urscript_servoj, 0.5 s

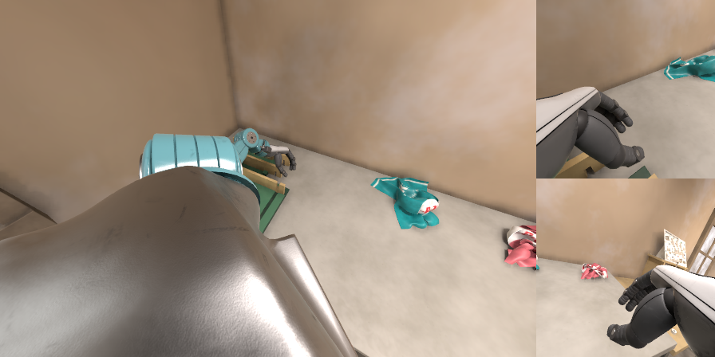R joints -1 43 -4 120 34 -39 36, 491 -270 155, 39 40 -83, 92 -9 39, 34, tips 15 22 124, 21 71 125, 4 71 125. L joints -11 27 50 96 68 -71 -2, 349 527 88, 27 -50 -82, -88 -48 0, 34, tips 15 -22 125, 21 -71 126, 4 -71 125. Torso joints 350. Base. Head 69 48. Camera 82 74 607, 24 63 -74, 93 -36 0
servoj([-0.0100, 0.7424, -0.0729, 2.0894, 0.6000, -0.6845, 0.6254]) # right
rq_move(165) # right
set_thumb([0.015, 0.022, 0.124]) # right
set_index([0.021, 0.071, 0.125]) # right
set_middle([0.004, 0.071, 0.125]) # right
servoj([-0.1981, 0.4679, 0.8657, 1.6804, 1.1835, -1.2342, -0.0302]) # left
rq_move(164) # left
set_thumb([0.015, -0.022, 0.125]) # left
set_index([0.021, -0.071, 0.126]) # left
set_middle([0.004, -0.071, 0.125]) # left
set_torso([0.350])
set_base([0.000, 0.000, 0.0000])
set_head([1.2016, 0.8311])

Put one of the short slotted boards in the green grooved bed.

servoj([-0.0133, 0.7441, -0.0704, 2.0906, 0.6019, -0.6824, 0.6253]) # right
servoj([-0.2011, 0.4671, 0.8665, 1.6853, 1.1838, -1.2335, -0.0281]) # left
set_thumb([0.015, -0.021, 0.125]) # left
set_base([0.004, 0.060, 0.0905])
